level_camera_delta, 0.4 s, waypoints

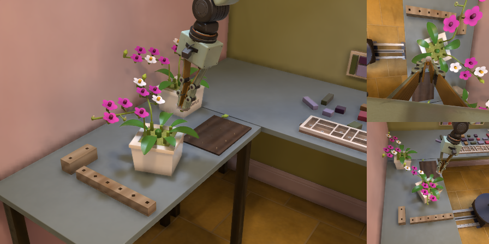R 10 659 1336, -22 97 8, -70 -22 68, 11. Camera 921, 0 49 87, 100 -1 0

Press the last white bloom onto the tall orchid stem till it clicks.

R370445408501511518489
